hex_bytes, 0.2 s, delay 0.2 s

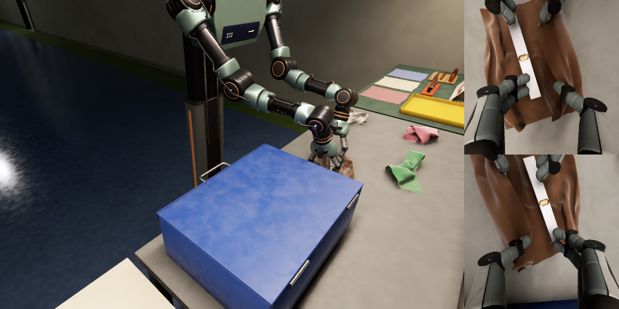R 352 591 830, 30 94 15, 83 -18 -53, 35, tips 0 -26 146, 12 26 147, -12 26 147. L 398 595 937, -20 93 -31, -82 1 58, 37, tips 0 28 146, 12 -26 146, -12 -27 147. Base. Camera 1458, 0 54 84, 100 0 0

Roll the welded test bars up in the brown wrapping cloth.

800800800800800800AFD800800800800800800800800800800800800800800800B4F800800800800800800800800800800800800
